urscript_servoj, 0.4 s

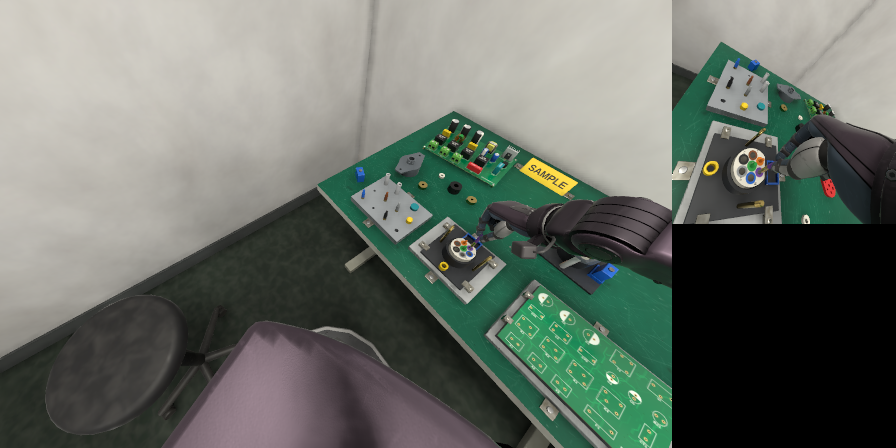R joints 109 54 -119 124 66 -43 45, 458 -109 858, 0 0 -100, 80 60 0, 0, tips 13 35 105, 14 48 106, 5 37 59, -8 34 52, -18 34 48. Torso joints 547. Base. Camera 111 33 1255, 47 28 -84, 51 -86 0
servoj([1.9059, 0.9375, -2.0715, 2.1695, 1.1505, -0.7539, 0.7809])
rq_move(255)
set_thumb([0.013, 0.035, 0.105])
set_index([0.014, 0.048, 0.106])
set_middle([0.005, 0.037, 0.059])
set_ring([-0.008, 0.034, 0.052])
set_little([-0.018, 0.034, 0.048])
set_torso([0.547])
set_base([0.000, 0.000, 0.0000])

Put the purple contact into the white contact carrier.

servoj([1.8944, 0.9398, -2.0721, 2.1755, 1.1305, -0.7530, 0.7932])
set_thumb([0.013, 0.040, 0.104])
set_index([0.014, 0.043, 0.104])
set_base([0.000, 0.000, 0.0003])
